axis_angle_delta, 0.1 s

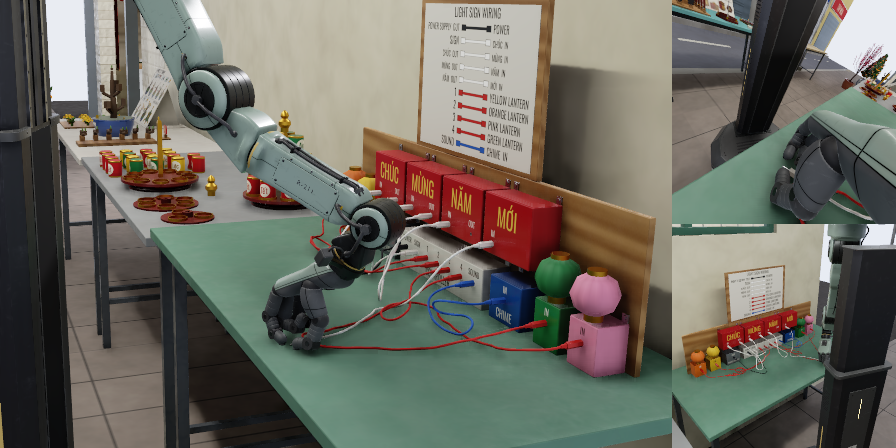R 384 -191 -2, -14 -15 -98, -71 70 0, 7, tips 22 38 128, 24 75 131, 8 52 90, -14 48 80. Base. Camera 431 -1599 546, 2 97 -23, 100 -1 2

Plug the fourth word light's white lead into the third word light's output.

position: 0.7 0.6 0.0; gripper: 0.7; thumb: 0.0 0.0 0.1; index: 0.0 0.0 0.0; middle: 0.0 0.0 0.0; ring: 0.1 0.0 0.0
base: 0.0 0.0 0.0
